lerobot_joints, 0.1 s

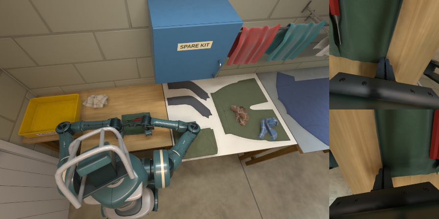R joints 68 43 -77 125 -105 97 162, 347 -137 14, 0 0 -100, 99 13 0, 2. L joints 77 27 -88 119 78 -93 3, 342 57 14, 1 2 -100, -100 -3 -1, 2. Torso joints 323. Base. Camera -56 -201 1080, 49 -6 -87, -9 -100 2
{"right_j1.pos": 67.8, "right_j2.pos": 43.4, "right_j3.pos": -77.3, "right_j4.pos": 125.4, "right_j5.pos": -104.9, "right_j6.pos": 96.6, "right_j7.pos": 161.9, "right_grip.pos": 2, "left_j1.pos": 76.9, "left_j2.pos": 27.4, "left_j3.pos": -87.7, "left_j4.pos": 118.9, "left_j5.pos": 77.7, "left_j6.pos": -93.2, "left_j7.pos": 2.6, "left_grip.pos": 2, "t1.pos": 322.8, "forward.pos": 0.0, "left.pos": 0.0, "turn_left.pos": 0.0}

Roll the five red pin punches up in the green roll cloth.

{"right_j1.pos": 69.5, "right_j2.pos": 43.4, "right_j3.pos": -75.5, "right_j4.pos": 125.2, "right_j5.pos": -102.4, "right_j6.pos": 98.2, "right_j7.pos": 162.6, "right_grip.pos": 0, "left_j1.pos": 78.5, "left_j2.pos": 27.2, "left_j3.pos": -86.0, "left_j4.pos": 118.4, "left_j5.pos": 80.0, "left_j6.pos": -94.7, "left_j7.pos": 2.2, "left_grip.pos": 0, "t1.pos": 322.7, "forward.pos": 0.0, "left.pos": 0.0, "turn_left.pos": 0.0}
